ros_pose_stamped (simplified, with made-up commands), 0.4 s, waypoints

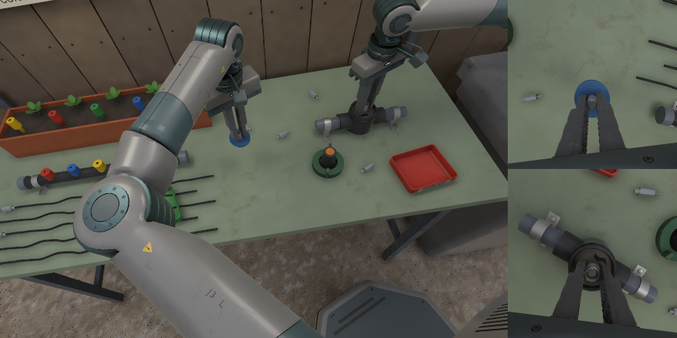R 611 -201 94, -1 0 -100, 0 100 0, 22. L 693 146 134, 0 0 -100, 0 100 0, 13. Base. Camera 250 300 706, 49 -20 -85, -50 -86 -9
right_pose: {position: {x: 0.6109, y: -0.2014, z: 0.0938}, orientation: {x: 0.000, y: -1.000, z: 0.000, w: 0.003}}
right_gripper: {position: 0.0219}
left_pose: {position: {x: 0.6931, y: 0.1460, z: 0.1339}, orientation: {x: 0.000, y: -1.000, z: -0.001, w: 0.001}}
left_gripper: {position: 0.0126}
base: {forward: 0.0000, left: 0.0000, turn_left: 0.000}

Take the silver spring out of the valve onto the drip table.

right_pose: {position: {x: 0.5956, y: -0.1883, z: 0.1328}, orientation: {x: 0.000, y: -1.000, z: 0.000, w: 0.002}}
right_gripper: {position: 0.0151}
left_pose: {position: {x: 0.6930, y: 0.1460, z: 0.1341}, orientation: {x: 0.000, y: -1.000, z: -0.001, w: 0.001}}
left_gripper: {position: 0.0108}
base: {forward: 0.0000, left: -0.0001, turn_left: 0.000}
